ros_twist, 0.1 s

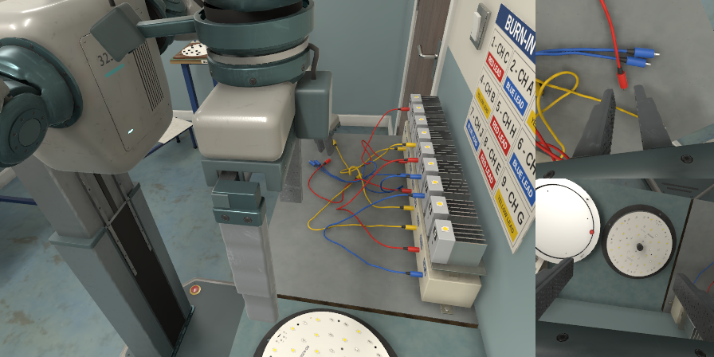R 463 -330 474, 0 0 -100, 0 100 0, 128. L 446 430 60, 16 27 -95, -86 51 0, 25. Base. Camera 522 -537 720, -23 75 -62, 97 21 -9

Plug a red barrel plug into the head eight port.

right_twist: {linear: {x: 0.000, y: 0.000, z: 0.000}, angular: {x: 0.00, y: 0.00, z: 0.00}}
right_gripper: {position: 0.128}
left_twist: {linear: {x: 0.000, y: 0.000, z: 0.000}, angular: {x: 0.00, y: 0.00, z: 0.00}}
left_gripper: {position: 0.025}
cmd_vel: {linear: {x: 0.000, y: 0.000}, angular: {z: 0.00}}
